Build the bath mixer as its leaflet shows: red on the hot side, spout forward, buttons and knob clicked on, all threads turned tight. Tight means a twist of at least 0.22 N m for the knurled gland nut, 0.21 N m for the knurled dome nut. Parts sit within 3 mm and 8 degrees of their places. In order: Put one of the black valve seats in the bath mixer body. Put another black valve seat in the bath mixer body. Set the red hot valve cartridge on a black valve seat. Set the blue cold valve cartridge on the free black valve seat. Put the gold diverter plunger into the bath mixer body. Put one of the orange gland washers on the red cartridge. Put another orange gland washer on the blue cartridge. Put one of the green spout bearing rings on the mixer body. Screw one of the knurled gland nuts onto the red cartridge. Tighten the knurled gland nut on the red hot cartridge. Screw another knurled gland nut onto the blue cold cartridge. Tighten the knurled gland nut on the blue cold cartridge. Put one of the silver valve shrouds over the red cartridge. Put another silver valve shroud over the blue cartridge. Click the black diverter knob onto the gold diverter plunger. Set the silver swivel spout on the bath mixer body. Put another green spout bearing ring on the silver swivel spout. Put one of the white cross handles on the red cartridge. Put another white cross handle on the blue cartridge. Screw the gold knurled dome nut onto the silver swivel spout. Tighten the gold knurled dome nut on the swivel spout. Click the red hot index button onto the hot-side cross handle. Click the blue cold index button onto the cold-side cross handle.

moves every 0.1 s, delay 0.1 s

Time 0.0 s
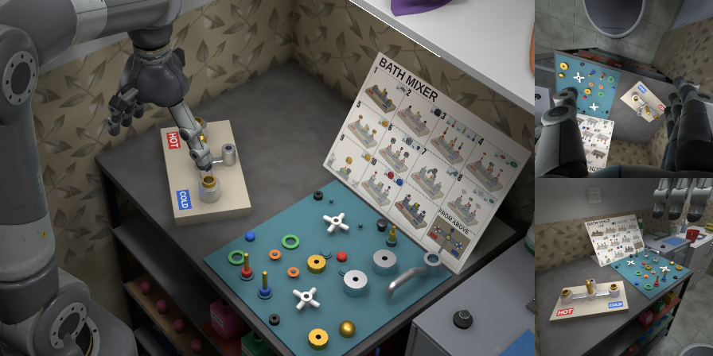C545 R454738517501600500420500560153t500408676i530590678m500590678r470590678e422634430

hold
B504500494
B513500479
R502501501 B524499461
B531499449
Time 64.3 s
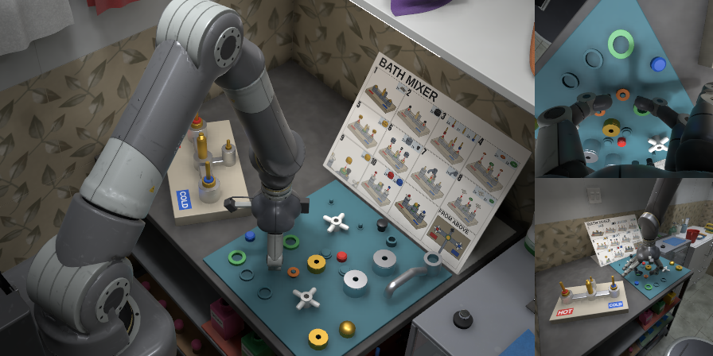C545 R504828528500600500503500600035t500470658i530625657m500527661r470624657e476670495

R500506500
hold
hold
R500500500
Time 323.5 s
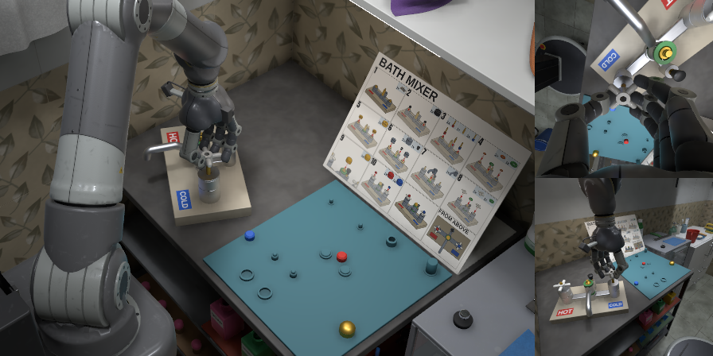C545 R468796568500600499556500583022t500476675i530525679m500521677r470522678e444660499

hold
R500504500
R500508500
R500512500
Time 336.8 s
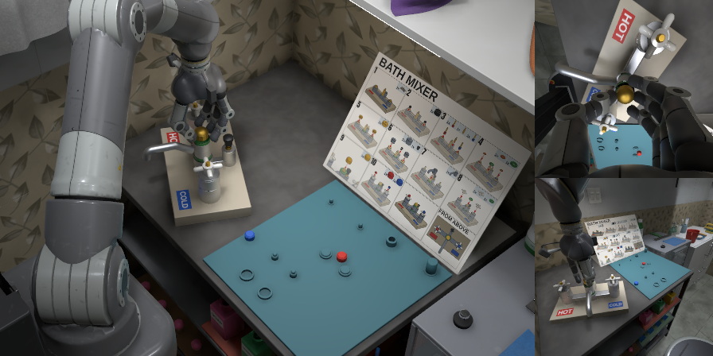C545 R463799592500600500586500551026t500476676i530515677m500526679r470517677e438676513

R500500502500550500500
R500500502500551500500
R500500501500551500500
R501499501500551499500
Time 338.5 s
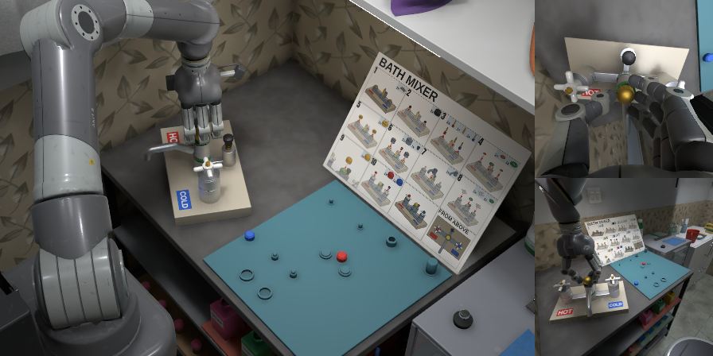C545 R463799593500600500527500404031t500475676i530517677m500529679r470519677e421683517

R501500499500459500500t500494500i500511501m500505499r500509501
R500500499500450500500t500495500i500510501m500502499r500508501
R500500499500446500500i500508501m500499499r500506501
R500500498500445500500
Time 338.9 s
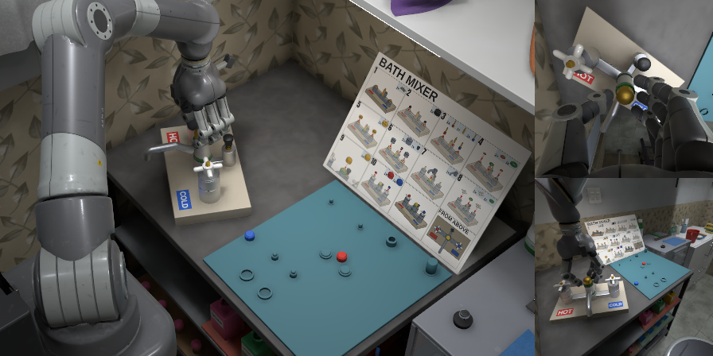C545 R463799593500600500574500433040t500469676i530526677m500533678r470527678e426680516

R500500498500445500500m500498500r500502500
R500500499500446500500
R501500499500446500500
R500500499500445501500i500501500
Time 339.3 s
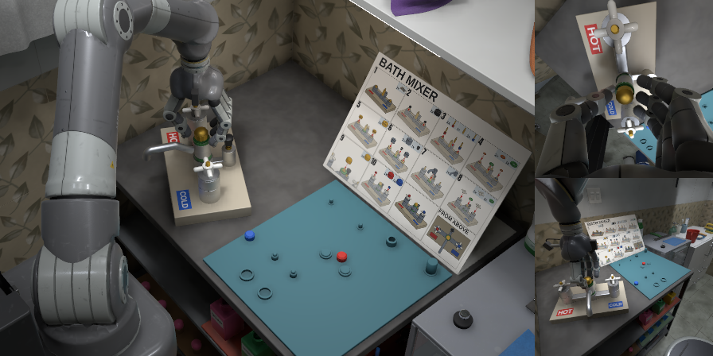C545 R463799592501600500598500522040t500468676i530529678m500531678r470530678e437676513

R501500499500445501500e516497497
R501500499500446500500
R500500500500446500500
R501500500500445500500
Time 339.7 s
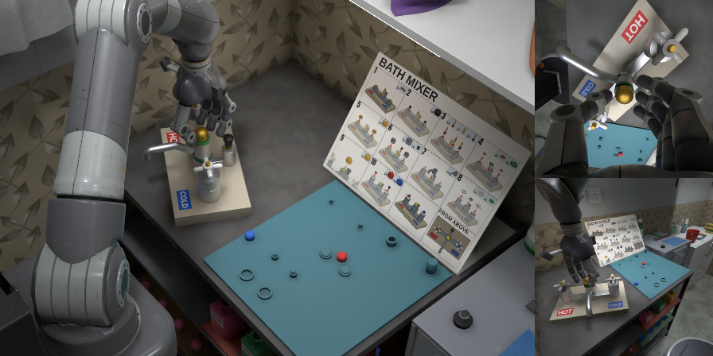C545 R463799592500600500548500588039t500468676i530530678m500530678r470530678e444675512

R502500499500445500500
R501500499500447500500
R500500500500455501500
R501500500500466501500
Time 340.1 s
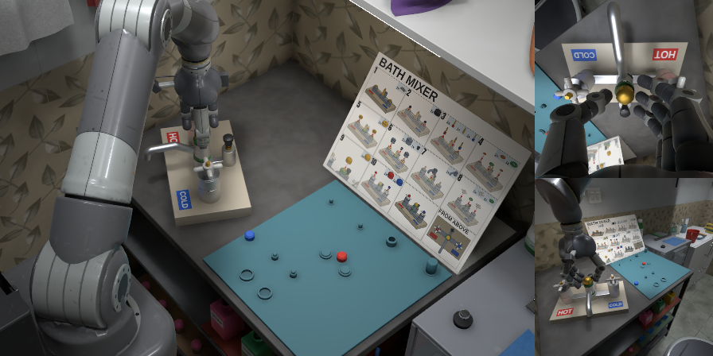C545 R463799592500600500468500595039t500468676i530530678m500530678r470530678e452675510

R501500500500482500500
R500500500500495500500
hold
R500500500500500500500
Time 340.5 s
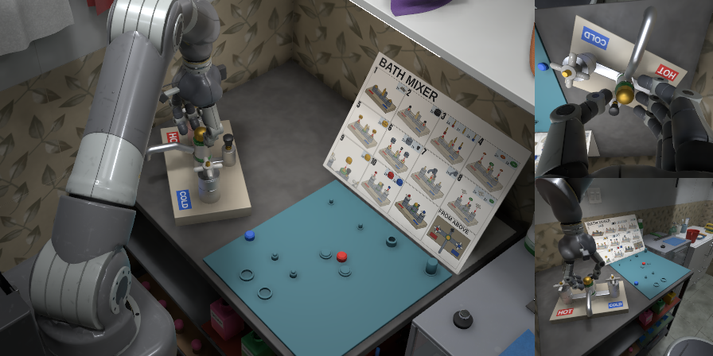C545 R463799592500600500446500584039t500468676i530530678m500530678r470530678e454675510

hold
R500500499t500505500i500496500m500496500r500496500
Rt500511500i500489500m500488500r500489500
R500500500500501500500t500504499i500499500m500498500r500499500
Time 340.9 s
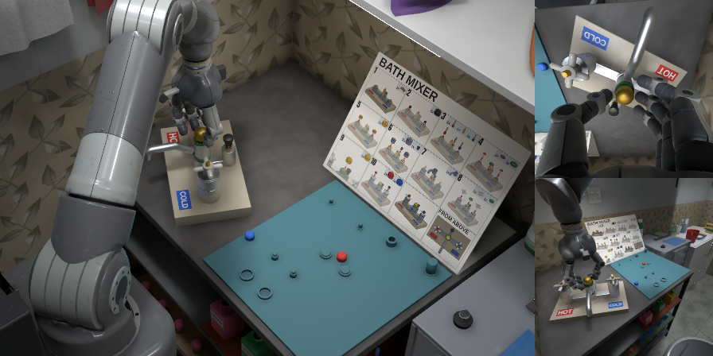C545 R463799592500600500446500584035t500470676i530528678m500528678r470528678e454675510

Rt500508497i500497499m500497498r500497499
Rt500510495i500497498m500495497r500497498
Rt500511496i500495498m500493498
R500499500500503500500t500510497i500495499m500492498r500496499
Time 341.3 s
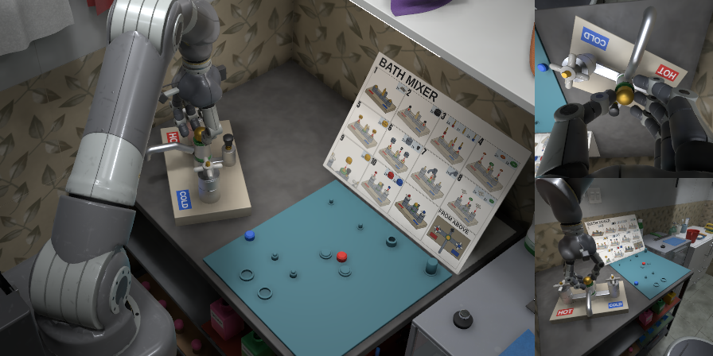C545 R464800592500600500447500585027t500476674i530522676m500526677r470522676e454675510

R500499500500514500500i500497500
R499499500500527500500m500491498r500498500
R499499500500541500500t500510497i500499500m500490498r500498500
R499499500500550499500i500499500
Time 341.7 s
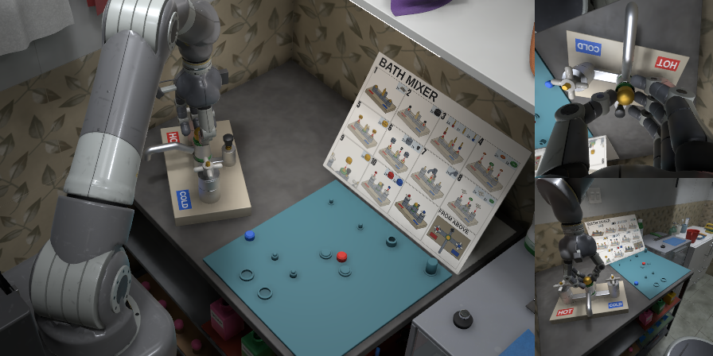C545 R463800592500600500474500597026t500477675i530519676m500526678r470519676e452675510

R499499500499554499500
R499499500500555500500t500510497i500499500m500489498r500499500
R500500500500555500500i500499500r500499500
R500500500500555500500t500511497m500489497
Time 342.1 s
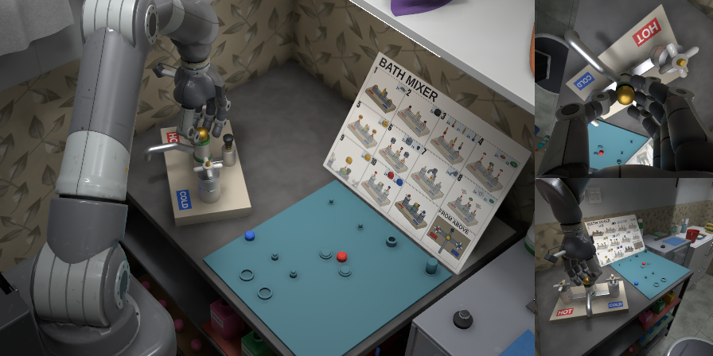C545 R463800592500600500563500578026t500477675i530518676m500527679r470518676e442675512

R500500501500555500500i500499500m500488497r500499500
R500500501499554500500i500499500r500499500
R500500501499554500500t500511496i500498500r500498500
R501500501500554500500
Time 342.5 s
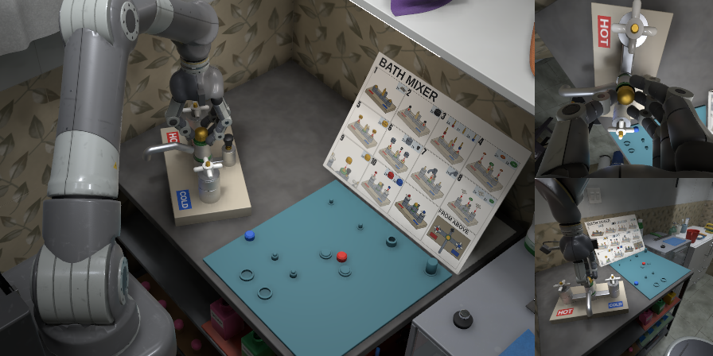C545 R462800592500600499599500515026t500478675i530517676m500527679r470517676e436677514

R501500501500555500500e478508504
R501500501500555500500t500512496m500487497
R501500501500554499500
R502500500500553500500
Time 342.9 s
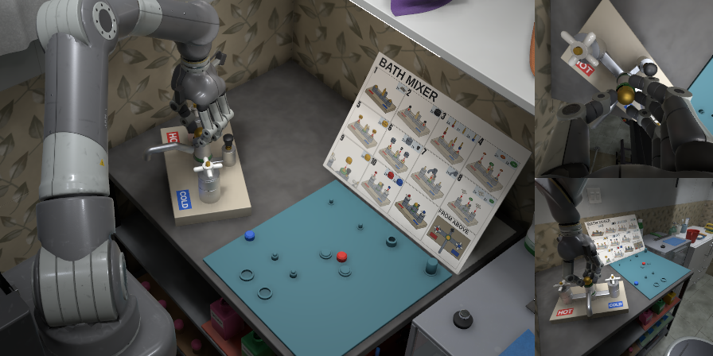C545 R463800593500600500576500435026t500478675i530516676m500527679r470516676e427680516

R502500500500545500500
R501500500500534500500
R501500499500519500500
R501500499500506500500m500485496
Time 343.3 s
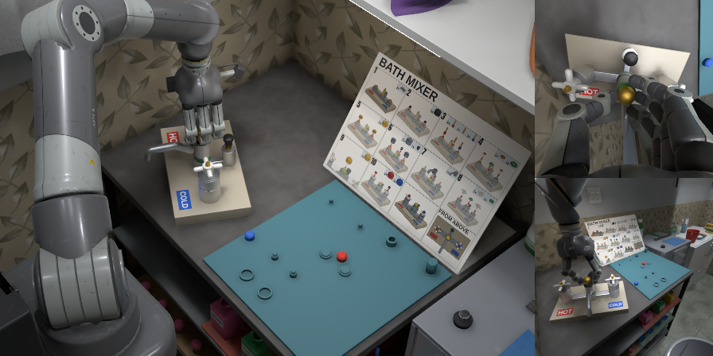C545 R463800593500600500525500403026t500478675i530516676m500527679r470516676e420684517

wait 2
Rt500506498m500493498
Rt500501500m500500501
Rt500499500i500502500m500502500r500502500
R500500499500497500500t500497500i500503500m500503500r500503500
R500500499500486500500t500496499i500505500m500504499r500505500
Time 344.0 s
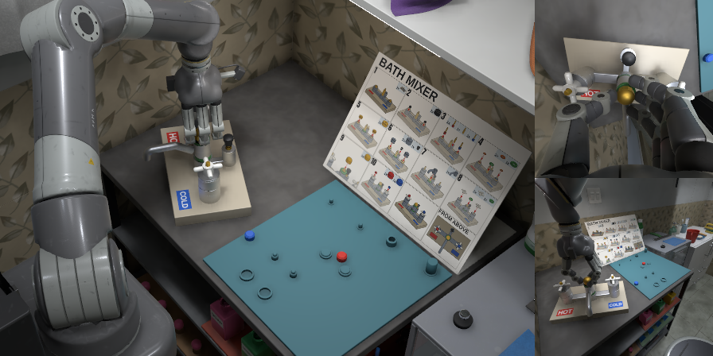C545 R463800593500600500523500403028t500477676i530516676m500528680r470516676e420684517

R500500499500472500500t500492500i500510501m500506500r500509501
R500500499500459500500t500493500i500510502m500502500r500510502
R499500499500450500500i500508501m500499499
R500500499500446500500r500505501
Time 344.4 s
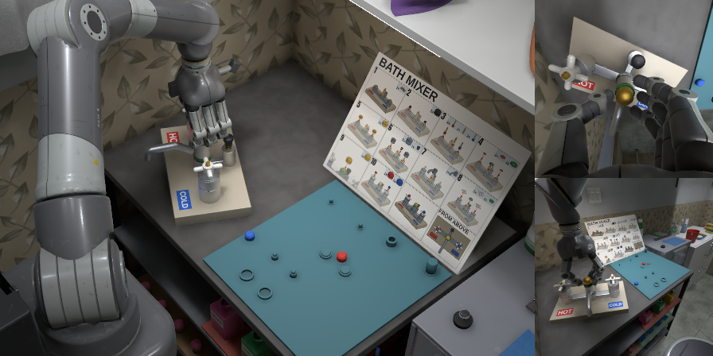C545 R463800592500600499567499426041t500469676i530526677m500533679r470526677e426681516

R500499499500445501500m500498499
R500499499500445501500r500502500
R500499499500446501500
R500500499500446500500i500501500
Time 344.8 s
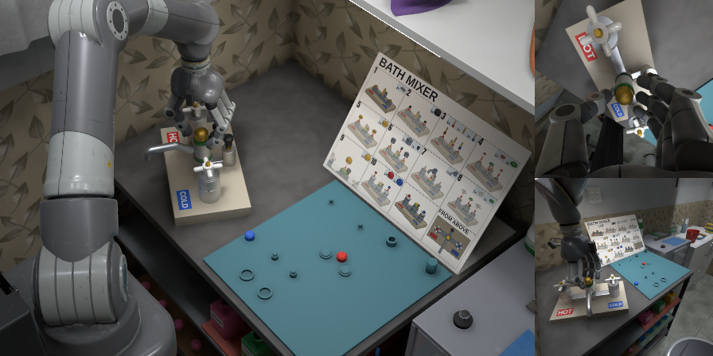C545 R463800592500600499600500502040t500468676i530529677m500531678r470529678e435677514

R501500499501446500500
R501500499500445501500
R501499499500446501500
R501500499500446500500
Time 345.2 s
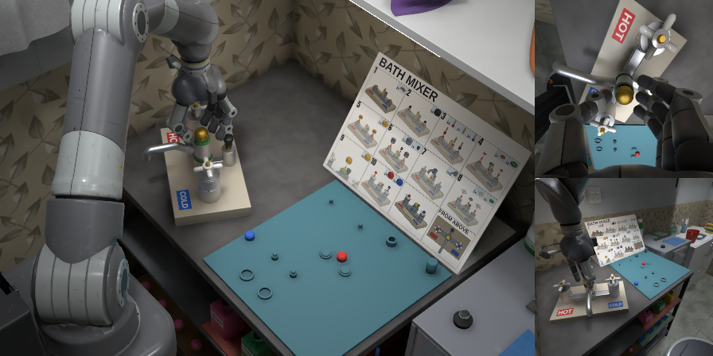C545 R463800592500600500565500576040t500468676i530530678m500531678r470530678e444675512

R501500499500446500500
R501500499500446500500
R501500500500447500500
R500500500500455500500
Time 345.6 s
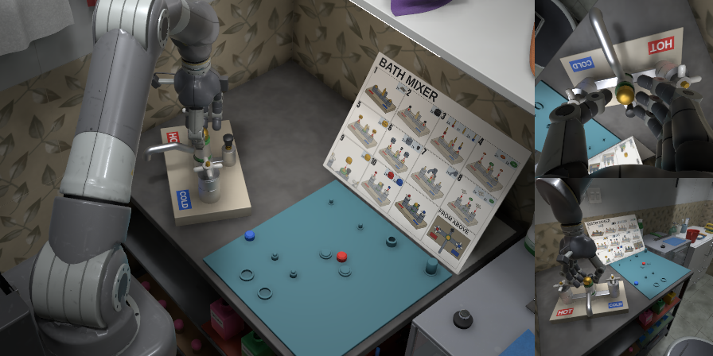C545 R463800592500600500497500600040t500468676i530530678m500531678r470530678e450675511

R500500500500466501500
R500500500499481501500
R501500500499494500500
hold
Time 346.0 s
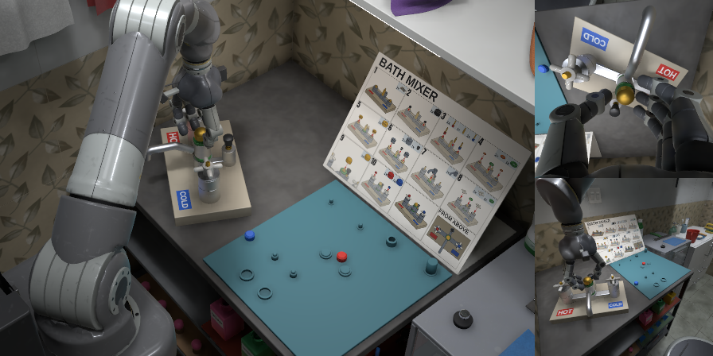C545 R464800592500600500447500585040t500468676i530530678m500531678r470530678e455676510

hold
Rt500504500i500497500m500496500r500496500e496498500
Rt500511500i500489500m500488500r500489500
Rt500508500i500493500m500493500r500494500
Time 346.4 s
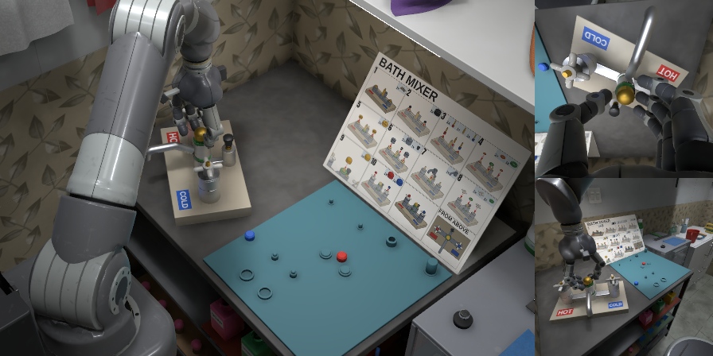C545 R464800592500600499446501584036t500469676i530528678m500529678r470528678e454676511

R500500499500501500500t500502499i500501500m500500499r500501500
Rt500503497i500502499m500499498r500502499
R500500499500503500500t500508496i500499499m500495498r500498498
R500500500500514500500t500508497
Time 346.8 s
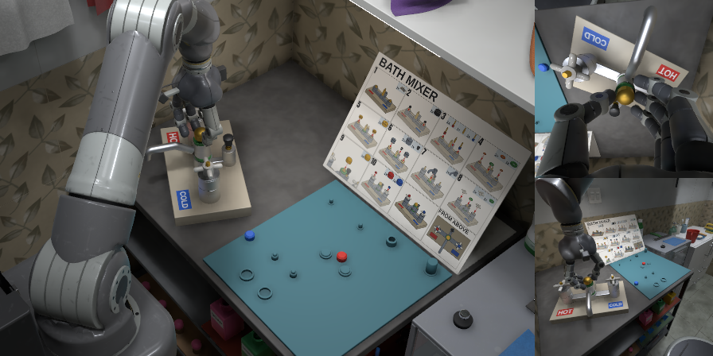C545 R464800592500600499447501585028t500476674i530525677m500527678r470524677e454676511

R499499500500527500500t500509497i500495499m500492498r500495499
R499499500501541500500t500508498
R498499500501550500500t500508498m500491498r500497500
R498499500500554500500t500509498i500498500r500498500
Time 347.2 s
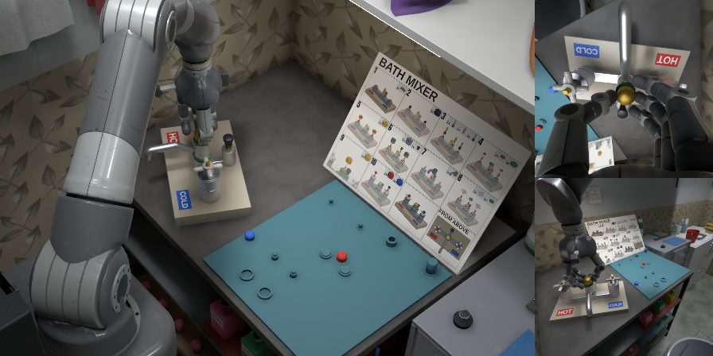C545 R463800591500600500484500599026t500477674i530521676m500527678r470520676e451675511

R499499501500555500500m500490498
R499499501500555500500i500498500r500498500
R499499501500554500500t500510497m500489498
R500500502500554500500i500498500r500498500
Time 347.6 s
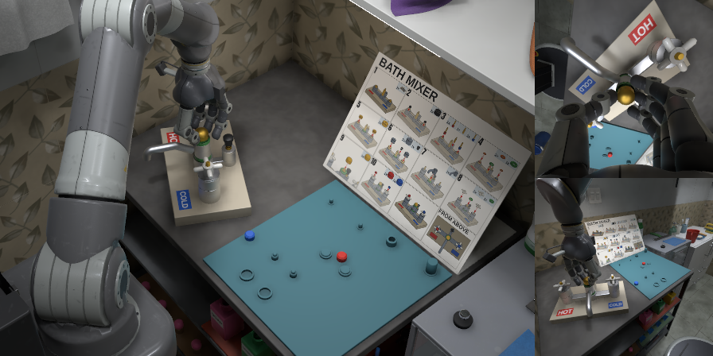C545 R463800591500600500571500570026t500478675i530518676m500527678r470518676e440675513

R500500502500555500500t500510497m500488497
R500500502500555500500
R501500502500555500500t500511497i500499500m500488497r500499500
R501499501500555500500m500487497
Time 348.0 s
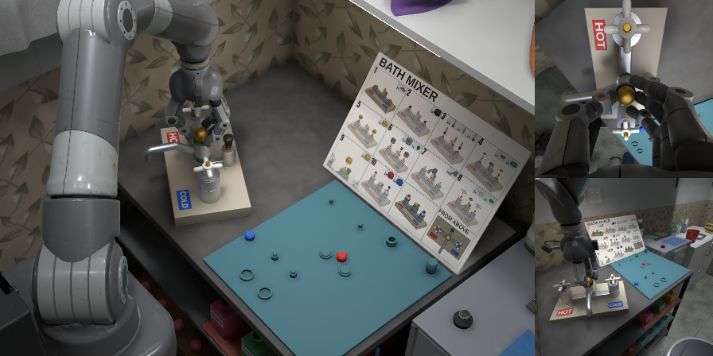C545 R462800592500600500600500504026t500478675i530517676m500527679r470516676e434677514

R501500501500554500500t500511496i500499500r500499500e477510504
R502500501500554500500
R502500501500553500500
R502500500500545500500
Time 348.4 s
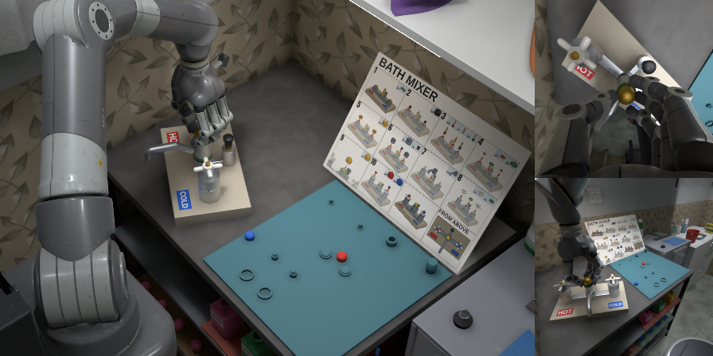C545 R463800593500600501569501428026t500478675i530516676m500527679r470515676e425681516

R502500499500534500500t500511496i500499500m500485496r500499500
R501500499500519500500
R501499499500506500500
hold
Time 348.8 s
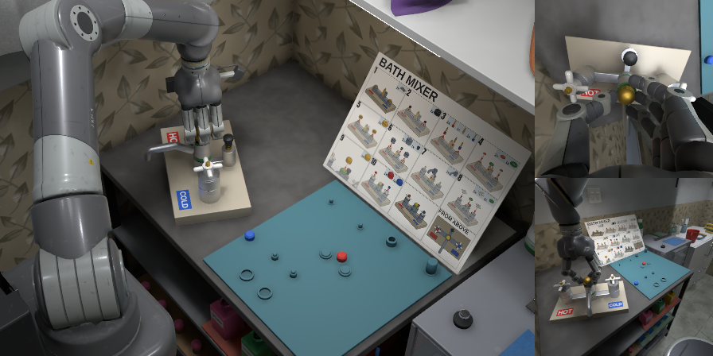C545 R463800593500600501523501403026t500478675i530515676m500527679r470514676e419684517

R500500499500500500500
hold
Rt500508497m500489497
Rt500503499m500496499
R501499499500499500500t500499500i500501500m500501500r500501500
Rt500498500i500503500m500502500r500503500
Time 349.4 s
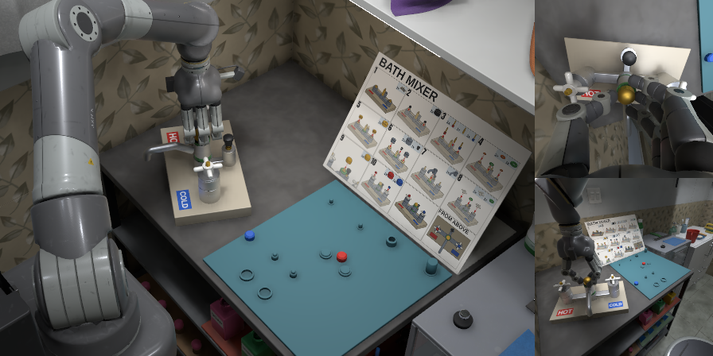C545 R463800593500600501523501403027t500478675i530515676m500527679r470514676e419684517

R500500499500497500500t500497500i500504500m500503500r500504500
R500500499500486500500t500496500i500505500m500504500r500505500
R500500499500473500500t500492500i500510501m500504499r500511501
R500499500500460500500i500510502m500500499r500511502
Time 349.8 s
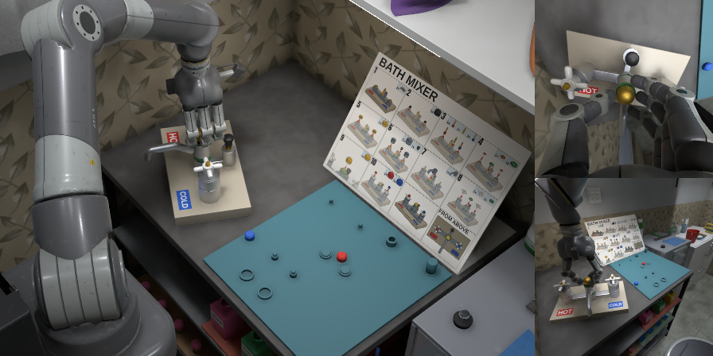C545 R463800593500600500544500410036t500472676i530522676m500532679r470521676e422682517

R499500499500449500500
R500500499500446500500t500498500i500504501r500504501
R501499499500446500500
R500499499500445500500r500502500
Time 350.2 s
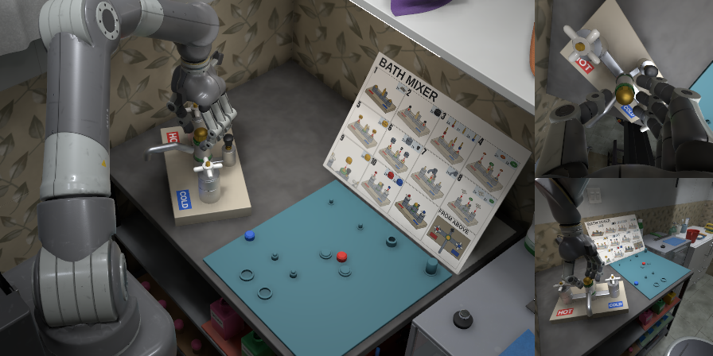C545 R463800592500600500592500460040t500468676i530529678m500531678r470529678e428679515

R500499499501445500500i500501500
R500500498500446500500
R501500498500446500500
R501500499500446500500
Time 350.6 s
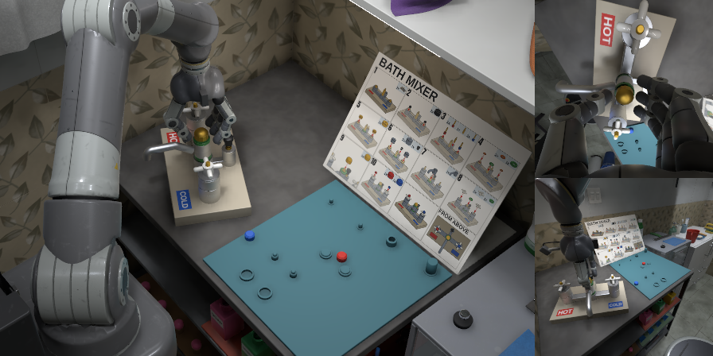C545 R463800592500600501585499552040t500468676i530530678m500531678r470530678e439676513

R501500499500446500500
R500500499500445500500
R501500500500445500500
R501500500500446500500
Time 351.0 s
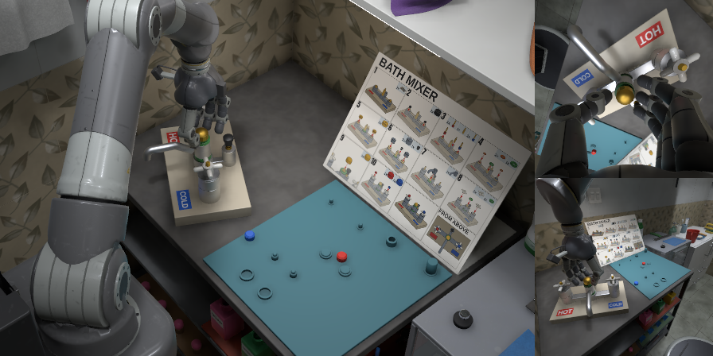C545 R463800592500600501527499596040t500468676i530530678m500531678r470530678e446675511

R501500500500448500500
R501500500500455500500
R500500500500466500500
R500500500500481500500
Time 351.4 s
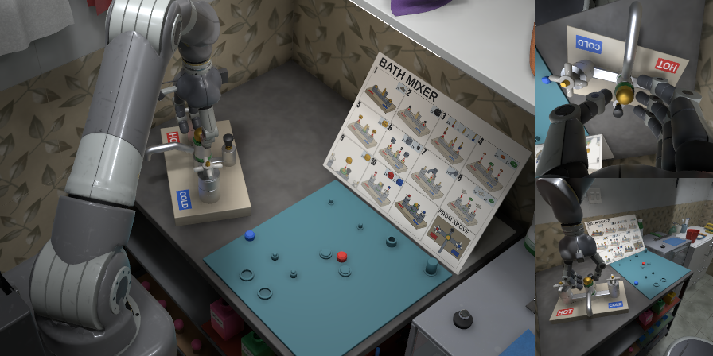C545 R463800592500600501456499590040t500468676i530530678m500531678r470530678e453675510

hold
hold
Rt500504500i500496500m500495499r500497500
Rt500511500i500489500m500488499r500489500
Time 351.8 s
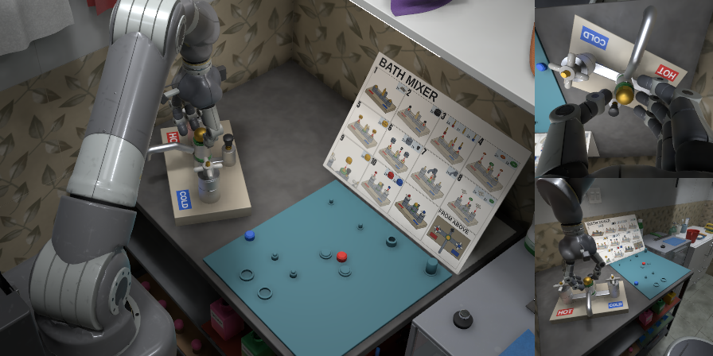C545 R464800592500600501446499584038t500468676i530529678m500530678r470530678e455676510

Rt500504500i500497500m500497500r500497500
Rt500502499m500499500
Rt500505498i500500499m500497499r500501499
R500500499500503500500t500510496i500496498m500494498r500497499
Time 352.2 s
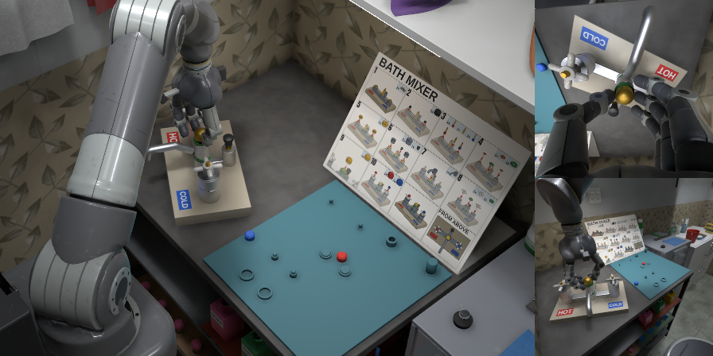C545 R463800592500600501446499584030t500473675i530525678m500527678r470526678e455676510

R500500499500514500500r500496499
R499500499500527500500t500510497i500495499m500491498r500494499e487498503
R499499499500541500500
R498499500499551500500i500497500m500489498
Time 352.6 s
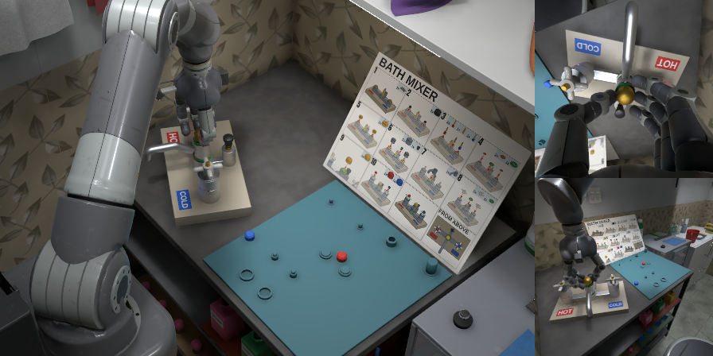C545 R463800592500600501484499599027t500477674i530519676m500527678r470520676e450675511

R499500500499554500500t500509497i500498500m500488497r500498500
R499500500500555500500t500510497i500498500
R499500500500555500500
R499500501499554500500m500488497r500499500
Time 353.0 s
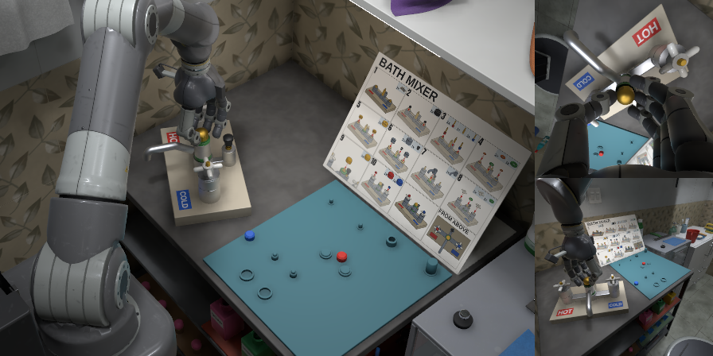C545 R463800592500600500555500584027t500477675i530517676m500527678r470518676e444675512

R500500501499554500500i500499500m500487497r500499500
R500500501500555500500
R500500501500555499500
R500500501500554500500
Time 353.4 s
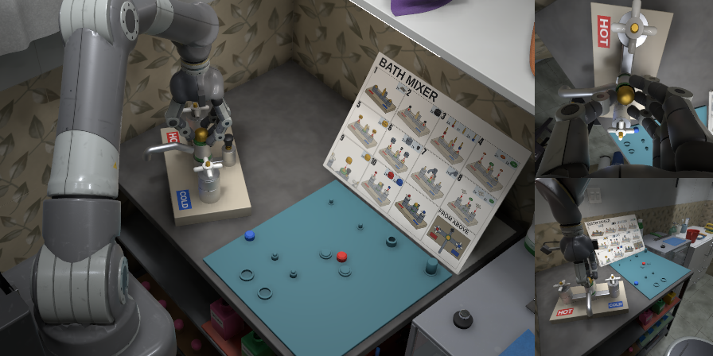C545 R463800592500600500599500514027t500477675i530516676m500527679r470518676e436677514

R500500501500554500500
R501500501500555500500
R501500501500555500500
R501500501500553500500
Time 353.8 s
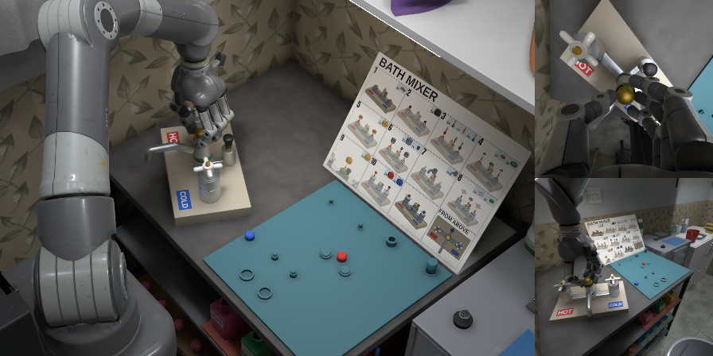C545 R463800593500600500576500435027t500477675i530516676m500527679r470517676e427680516

R501500500500545500500
R501500500500534500500
R501500500500519500500
hold
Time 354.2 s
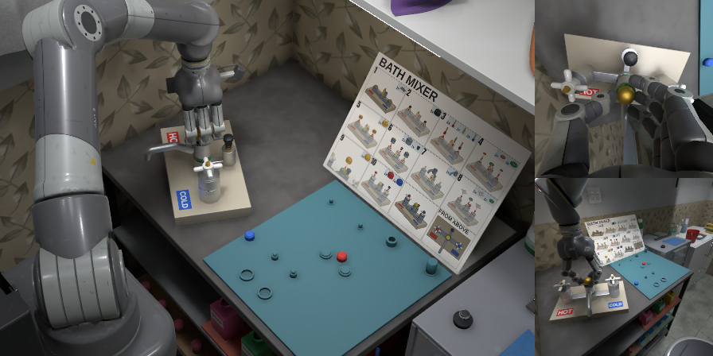C545 R463800593500600500525500403027t500477675i530516676m500527679r470517676e421684517

hold
Rt500508498i500499500m500489498r500499500
Rt500503499i500499500m500496499
Rt500499500i500501500m500501500r500501500
R500500499500497500500t500498500i500503500m500502500r500503500
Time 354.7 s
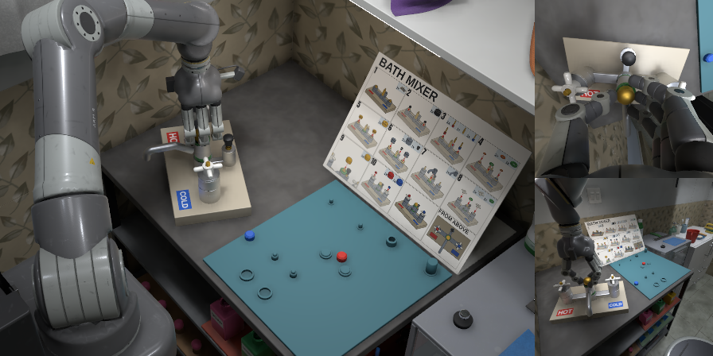C545 R463800593500600500523500403029t500476675i530516676m500528679r470517676e420684517

R500500499500486500500t500497500i500505500m500503500r500505500
R500500499500472500500t500496500i500505500m500504500r500505500e507496498
R500500499500459500500t500493500i500509501m500503499r500508501
R500499499500450500500t500495500i500509501m500500499r500508501
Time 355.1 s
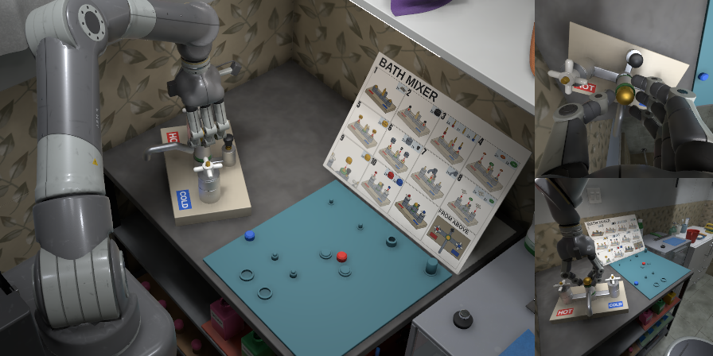C545 R463800593501600499552499414036t500473675i530521676m500532679r470522676e422683517

R500499499500446501500i500507501r500506501
R500500499500445501500t500498500i500504501m500498500r500504501
R500500499500446500500
R500499498500446500500m500499500
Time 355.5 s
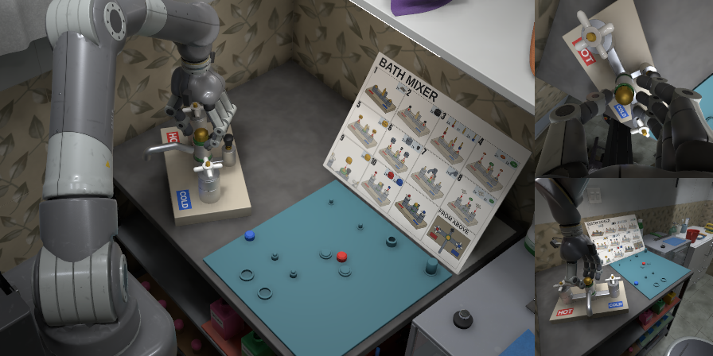C545 R463800592500600500598500481039t500468675i530529677m500531678r470529678e430679515

R500499499500445500500i500501501
R501500499500446501500
R501500499500446501500
R501500499500446500500
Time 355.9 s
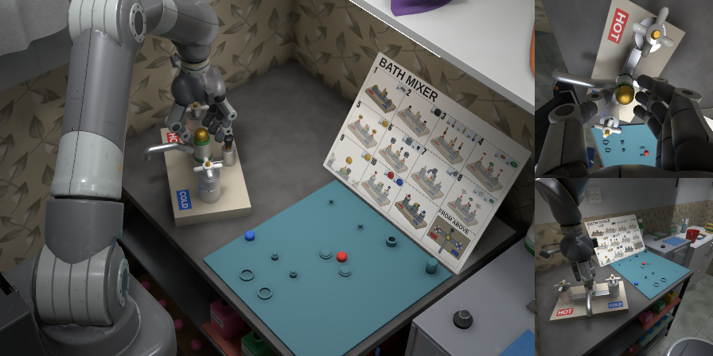C545 R463800592500600500580500561039t500468675i530530678m500530678r470530678e439676513

R500500499500446500500
R500500499500446501500
R501500500500445501500
R502500500500447500500
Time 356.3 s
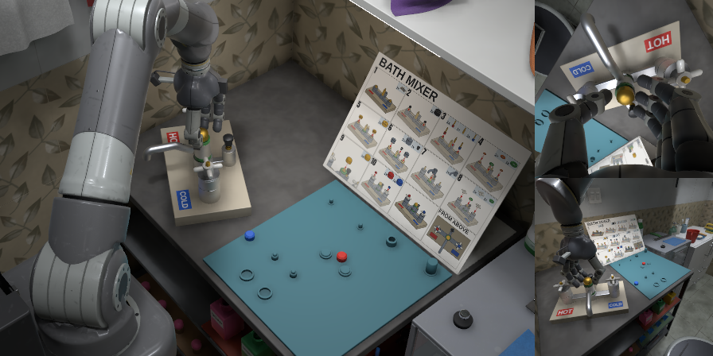C545 R463800592500600500496500600039t500468675i530530678m500530678r470530678e450675511

R501500500500455500500
R500500500500466500500
R500500500500481500500
hold
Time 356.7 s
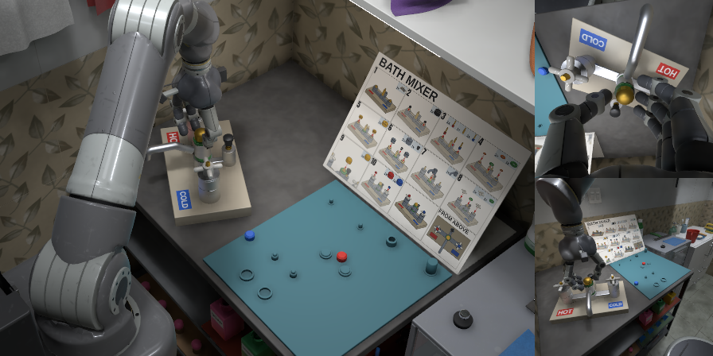C545 R464800592500600500448500585039t500468675i530530678m500530678r470530678e454676510

hold
Rt500503501i500495500m500495500r500496501
Rt500511501i500489500m500489500r500489501
Rt500503499i500498499m500498499r500498499
